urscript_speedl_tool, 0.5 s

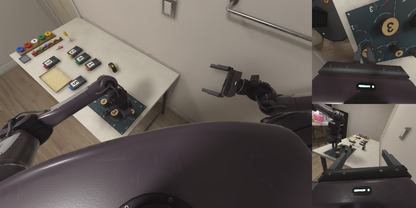R 247 442 343, -92 7 39, 34 -37 86, 110. L -173 672 252, -1 100 0, -54 0 84, 16. Base. Camera 763, 0 90 43, 100 0 0

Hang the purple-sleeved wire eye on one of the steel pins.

speedl(in_tool([0.000, 0.000, 0.000, 0.00, 0.00, 0.00]), a=5) # right
rq_move(0) # right
speedl(in_tool([0.021, 0.002, 0.073, -0.01, -0.01, 0.21]), a=5) # left
rq_move(199) # left
set_base([0.000, 0.000, 0.000])
